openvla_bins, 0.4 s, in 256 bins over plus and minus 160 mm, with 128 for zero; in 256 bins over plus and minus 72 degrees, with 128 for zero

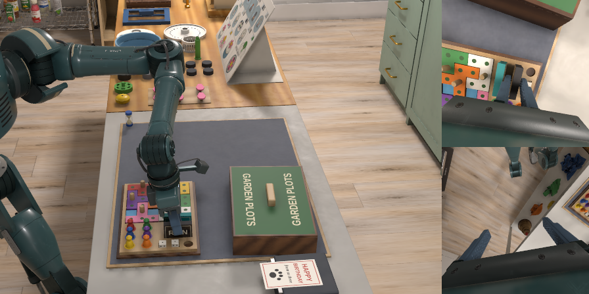R -466 99 1189, 0 85 53, 64 -40 66, 110. L -99 178 1504, 17 83 53, 8 53 -85, 20. Base. Camera 993, 0 -85 -53

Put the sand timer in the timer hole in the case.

128 128 128 128 128 128 255 128 122 124 128 128 128 67 128 128 128
